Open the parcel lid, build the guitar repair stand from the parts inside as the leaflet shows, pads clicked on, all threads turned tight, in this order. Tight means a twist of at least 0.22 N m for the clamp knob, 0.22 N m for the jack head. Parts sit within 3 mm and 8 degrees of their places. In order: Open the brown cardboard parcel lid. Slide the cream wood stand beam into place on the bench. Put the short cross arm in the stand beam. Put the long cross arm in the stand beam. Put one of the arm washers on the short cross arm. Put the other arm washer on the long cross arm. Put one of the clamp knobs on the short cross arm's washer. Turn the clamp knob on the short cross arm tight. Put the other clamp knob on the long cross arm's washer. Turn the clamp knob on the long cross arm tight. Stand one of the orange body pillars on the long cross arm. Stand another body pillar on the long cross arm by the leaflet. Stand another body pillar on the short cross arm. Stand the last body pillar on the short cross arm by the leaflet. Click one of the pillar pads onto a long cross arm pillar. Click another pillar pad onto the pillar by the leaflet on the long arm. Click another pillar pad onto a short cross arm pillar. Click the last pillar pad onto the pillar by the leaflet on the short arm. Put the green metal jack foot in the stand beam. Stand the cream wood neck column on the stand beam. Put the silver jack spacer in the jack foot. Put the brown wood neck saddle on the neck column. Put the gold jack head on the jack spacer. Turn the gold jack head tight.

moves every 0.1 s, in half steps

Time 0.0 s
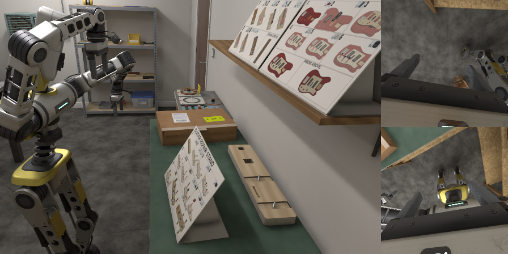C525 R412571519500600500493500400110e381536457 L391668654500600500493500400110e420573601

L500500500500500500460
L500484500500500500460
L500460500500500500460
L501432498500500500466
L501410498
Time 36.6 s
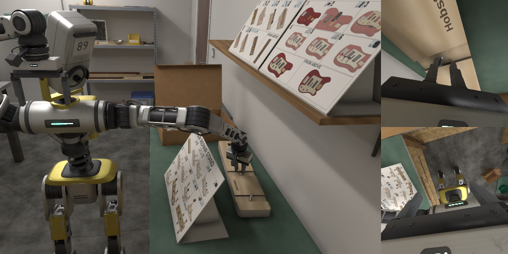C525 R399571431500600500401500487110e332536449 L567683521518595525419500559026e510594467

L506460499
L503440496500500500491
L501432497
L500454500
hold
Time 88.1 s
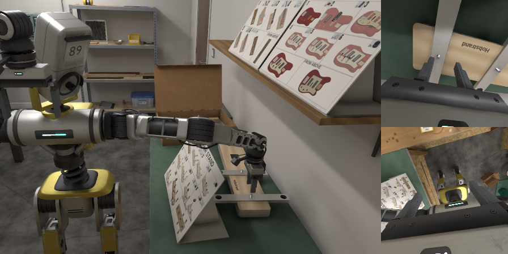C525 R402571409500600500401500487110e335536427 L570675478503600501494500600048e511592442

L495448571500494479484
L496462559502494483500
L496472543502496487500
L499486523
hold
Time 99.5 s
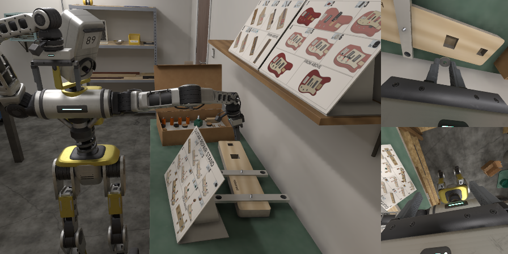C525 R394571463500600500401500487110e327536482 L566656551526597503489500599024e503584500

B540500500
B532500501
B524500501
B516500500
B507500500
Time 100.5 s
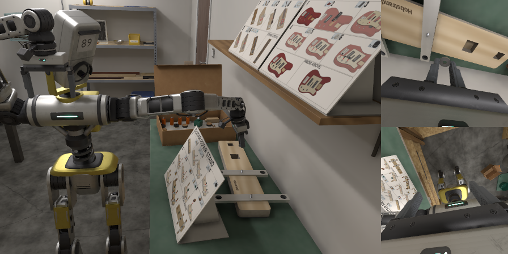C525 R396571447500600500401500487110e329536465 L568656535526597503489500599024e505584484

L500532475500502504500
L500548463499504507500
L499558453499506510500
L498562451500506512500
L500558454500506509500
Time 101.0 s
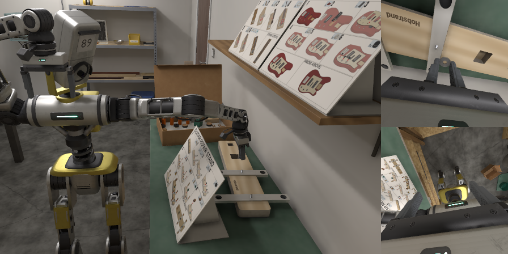C525 R396571447500600500401500487110e329536465 L568669525518598502493500600024e506589482

L500548463499504507500
L499534473498502505500
L499516485499502503500
L500504496
hold
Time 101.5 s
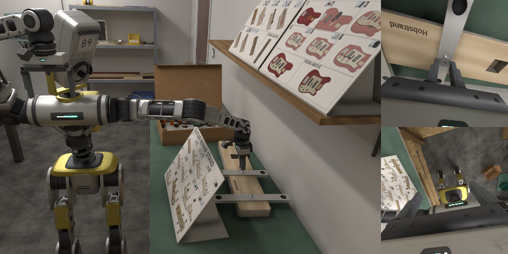C525 R396571447500600500401500487110e329536465 L568677519514599501495500600024e506592481

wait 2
L500500500
L500502500
L503508501499500498500
L503510501
L503510501501500497500
L502510499
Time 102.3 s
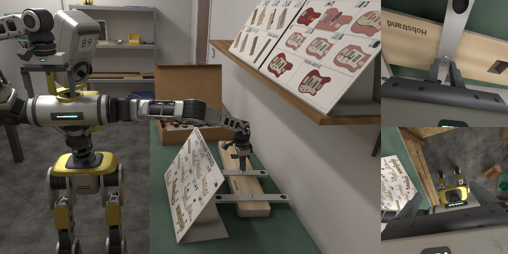C525 R396571447500600500401500487110e329536465 L569678519516599501495500600024e507593482

L500510500
L501508502
hold
L500502500
L498502501
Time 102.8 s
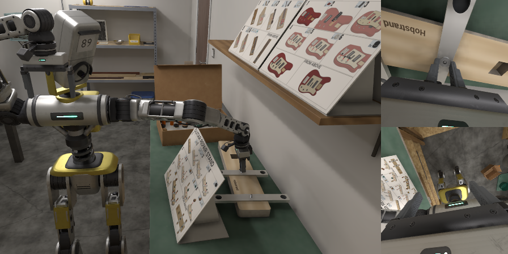C525 R396571447500600500401500487110e329536465 L569680519516599501495500600024e507593482

hold
L499502498
hold
L501502497
hold
L500504500
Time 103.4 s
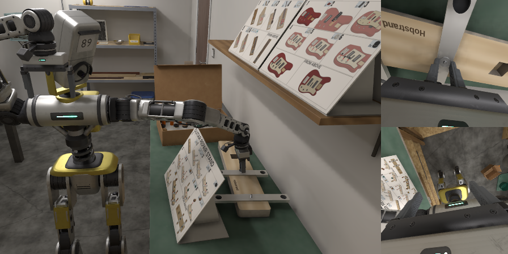C525 R396571447500600500401500487110e329536465 L569681519516599501495500600024e507594482

L500508500
L500510500
L500510500
L500510500
L500508500
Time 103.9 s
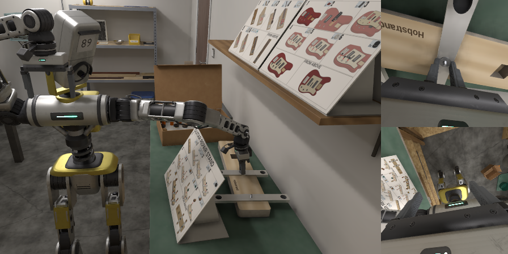C525 R396571447500600500401500487110e329536465 L569683519516599501495500600024e507595483

hold
hold
L500502500
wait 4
L500500500
hold
hold
hold
L500500500500500500510
hold
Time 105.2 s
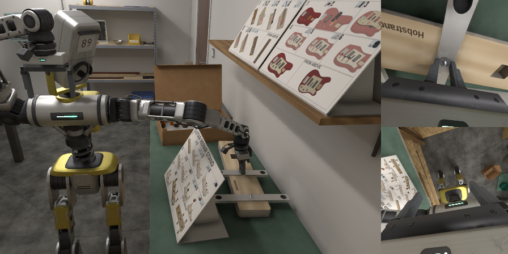C525 R396571447500600500401500487110e329536465 L569683519516599501495500600026e507595483

hold
hold
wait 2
L497478504
L492456511500502500500
L480450527499514503500
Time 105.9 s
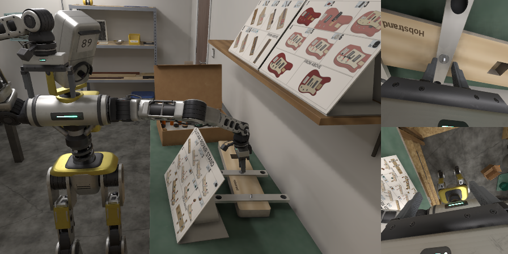C525 R396571447500600500401500487110e329536465 L568678520516599501496500600034e507592482

L468456545502526508500
L461466558503532510500
L455474563504534511500
L452478567504534511500
L454478566502534512500
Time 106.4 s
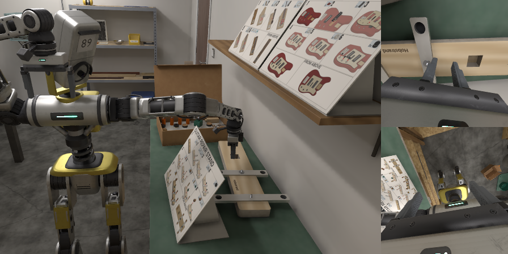C525 R396571447500600500401500487110e329536465 L557669535507600500524498597034e507587486

L454478566502534512500
L457480562503532510500
L465484549502526508500
L474488535501518506500
L487494518502510504500
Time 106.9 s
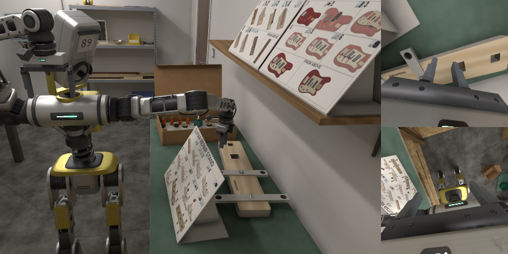C525 R396571447500600500401500487110e329536465 L547664549499600500549500587034e509586492

L497498506
hold
hold
hold
B495500500
B485500500
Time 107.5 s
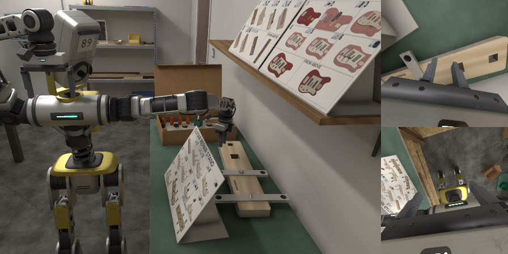C525 R396571448500600500401500487110e329536466 L546664550498600501550500587034e509587493

B474500500
B463500500
B454500500
B447500501
B442500501
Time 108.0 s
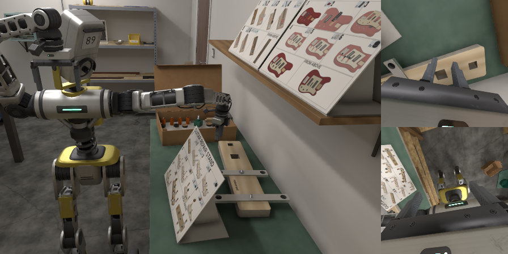C525 R394571468500600500401500487110e327536487 L543664571498600501550500587034e506587514

B437500500
B434500500
B433500500
B434500501
B437500501
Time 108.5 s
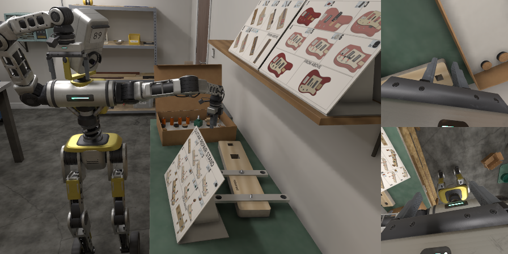C525 R389571504500600500401500487110e322536522 L539664607498600501550500587034e502587549

B441500500
B447500500
B454500500
B463500500
B472500500
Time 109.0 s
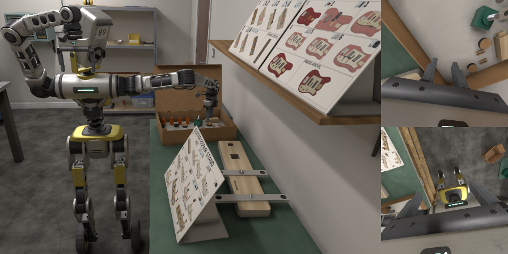C525 R385571532500600500401500487110e319536549 L535664634498600501549500587034e498587577

B483500501
B493500500
hold
hold
hold
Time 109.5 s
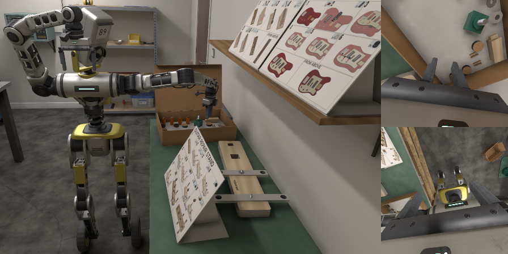C525 R385571535500600500401500487110e318536553 L535664638498600501549500587034e497587581

hold
hold
hold
L485502515501508502500
L470504532504516503500
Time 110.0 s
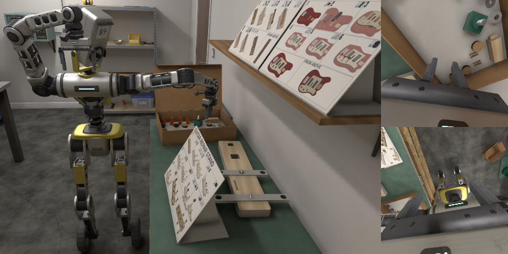C525 R385571536500600500401500487110e318536553 L533664640498600502552500586034e497587581

L458506548506522506500
L448508555507526508500
L442508561508528507500
L440508565508530507500
L441508564508532507500
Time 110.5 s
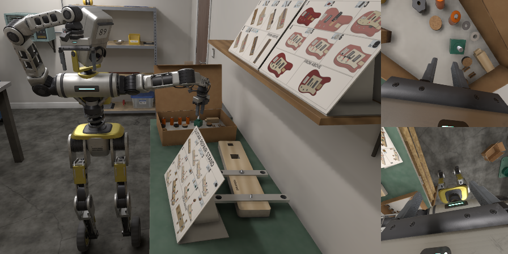C525 R385571536500600500401500487110e318536553 L519666655493599509571499571034e499588586

L442508565508532507500
L445508562507530508500
L447508558506528506500
L457506546505522504500
L470504532505516504500
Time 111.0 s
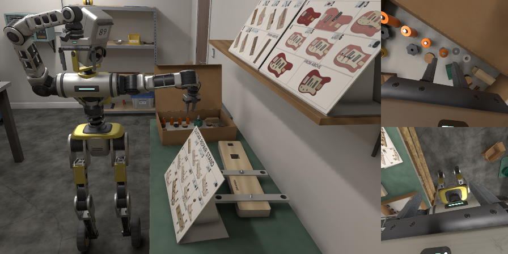C525 R385571536500600500401500487110e318536553 L504668670491598517587500550034e500591593

L484502518504508503500
hold
hold
hold
hold
L502526499
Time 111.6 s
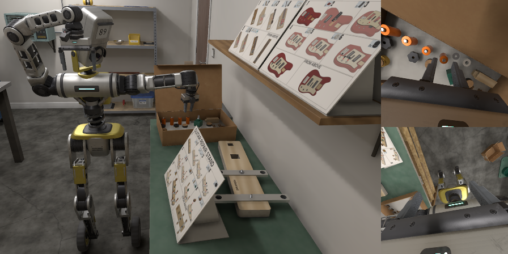C525 R385571536500600500401500487110e318536553 L503669672490598519588500547034e501592594

L504554498
L502564499
L502558499
L502544499
L500530500
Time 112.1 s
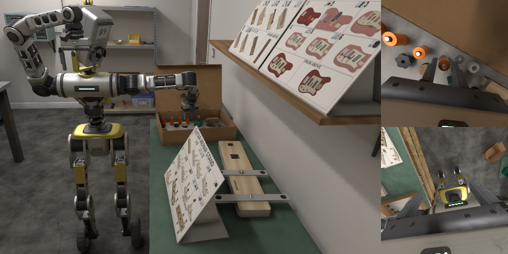C525 R385571536500600500401500487110e318536553 L503683672490598518588500547034e501595599

L499516498
hold
hold
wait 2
L501500502500500500466
hold
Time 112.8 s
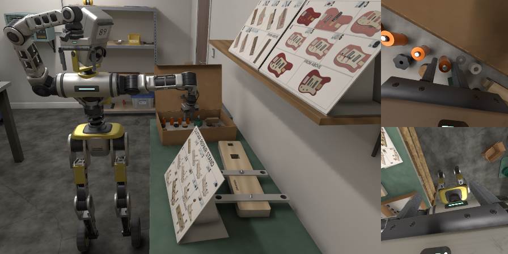C525 R385571536500600500401500487110e318536553 L503685672490598518588500547032e501596599

hold
hold
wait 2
L499472498
L499446494
L508430473
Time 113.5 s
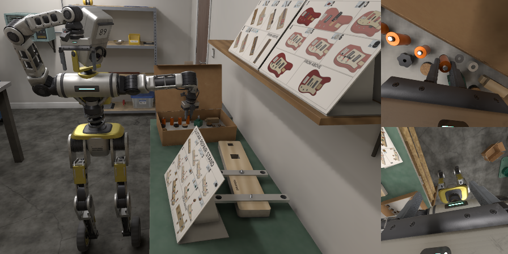C525 R385571536500600500401500487110e318536553 L503679671491598518588500547024e501594597

L518434449
L528468426
L533506409
L534526404
L534528407500502500500
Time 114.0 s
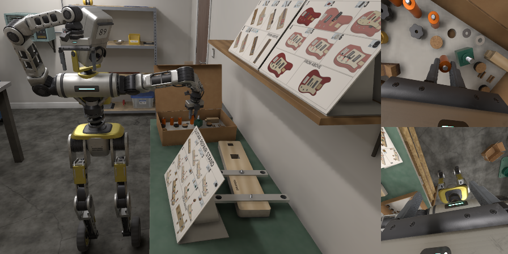C525 R385571536500600500401500487110e318536553 L511674651490598519588500547024e497585581

L527524424e487500459
L519518447
L510510472
L504502491
hold
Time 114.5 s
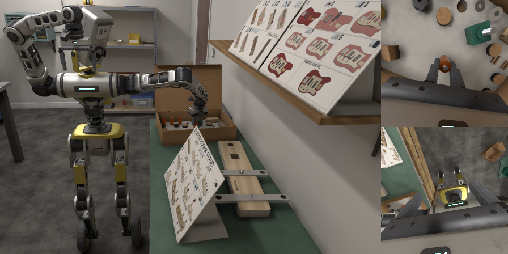C525 R385571536500600500401500487110e318536553 L515678639491598519589500546024e495585574

hold
L500500500
L502504499498500501500
L503510501
L503512501497498499500
L502510499
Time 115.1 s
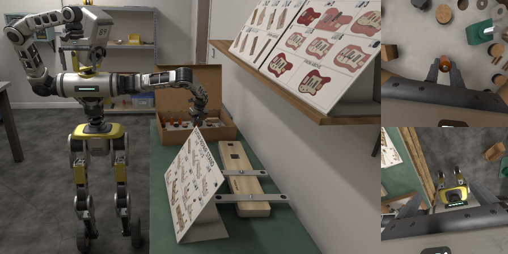C525 R385571536500600500401500487110e318536553 L516680639491598517588500547024e495585575

L500510500
L500508500
hold
hold
L500504500500500500511
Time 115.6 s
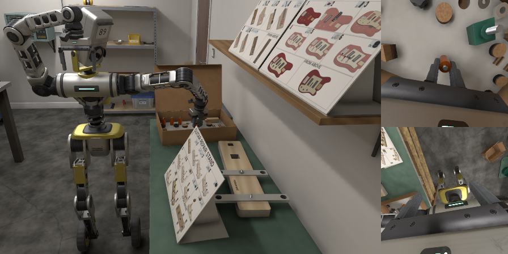C525 R385571536500600500401500487110e318536553 L516681639491598517588500547024e496586576

hold
hold
L501500502
hold
hold
hold
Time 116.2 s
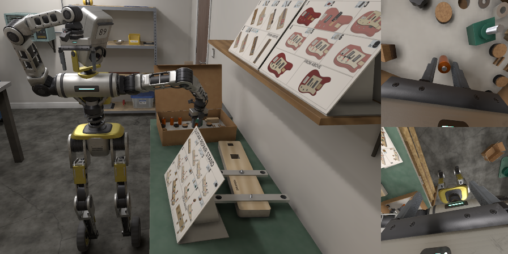C525 R385571536500600500401500487110e318536553 L516681639491598517588500547035e496586576

L499474498
L498446501500502500500
L499426514
L496424534501504502500
L493448563505510502500
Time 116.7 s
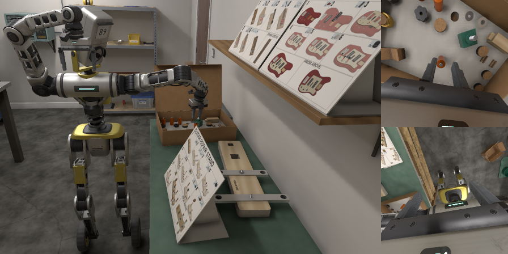C525 R385571536500600500401500487110e318536553 L515665644491598518590500544035e494582574

L491480589508518502497
L492502602508520502500
L491512605508520502500
L491514601508518502500
L491512593508518502500
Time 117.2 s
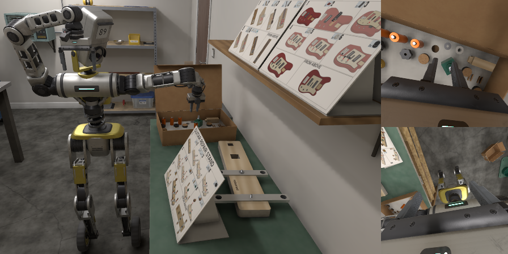C525 R385571536500600500401500487110e318536553 L512667671492596527596500528032e499588589

L493510575507514501500
L496508555505510502500
L497504529
L499502510502502499500
L500500500
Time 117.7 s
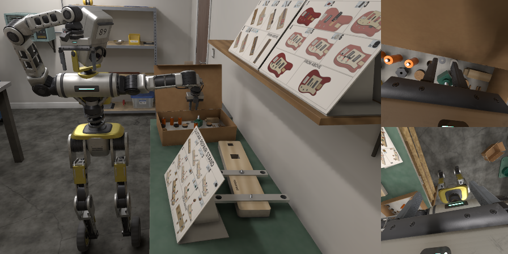C525 R385571536500600500401500487110e318536553 L511668681493595530598500521032e501593598

hold
hold
hold
L500522500
L499548498
L500568500
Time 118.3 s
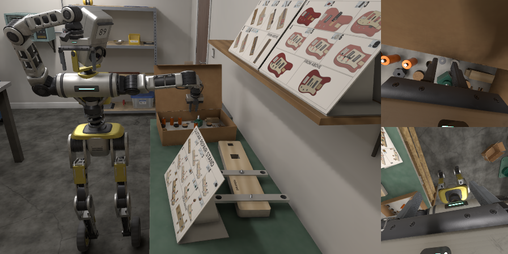C525 R385571536500600500401500487110e318536553 L511673681493595530598500521032e501594599

L500576500
L501566497
L499548498
L500534500
L500526500
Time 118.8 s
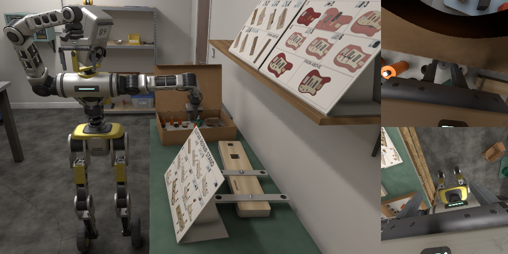C525 R385571536500600500401500487110e318536553 L511688681493595530598500521032e501599604

hold
hold
L501500502
hold
L500500500500500500491
hold
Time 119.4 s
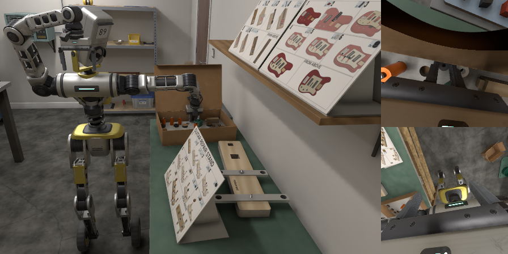C525 R385571536500600500401500487110e318536553 L511690681493595530598500521023e501599605

hold
L500500500500500500497
hold
L500500500500500500496
L500500500500500500509
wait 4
L500478500
L501452497
L504428491
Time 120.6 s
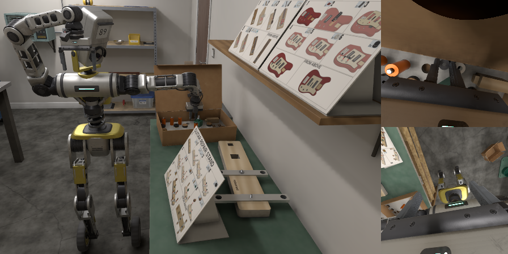C525 R385571536500600500401500487110e318536553 L511683680494595530598500521024e501597603

L509418484
L519422464500498500500
L532434446500496500500
L540450431
L545462423499498503500e486480441
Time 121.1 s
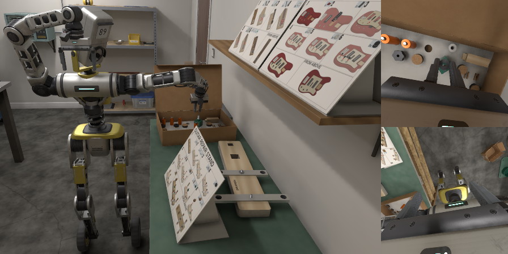C525 R385571536500600500401500487110e318536553 L519665667493595530597500523024e499588589

L546468421500496500500
L548468421500496500500
L545470423
L542472430498498501500
L535478442
